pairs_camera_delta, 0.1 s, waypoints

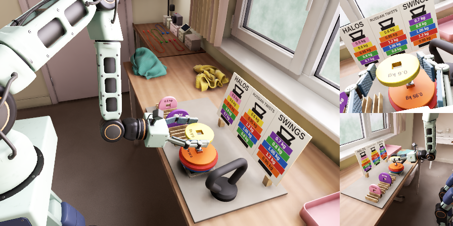R 93 62 784, 92 7 38, 25 63 -73, 95. Base. Camera 1421, 2 -80 -59

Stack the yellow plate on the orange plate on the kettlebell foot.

position x=+3 y=+28 z=+6 rotation rx=-2.3 ry=+0.0 rz=-5.3 grip=-13
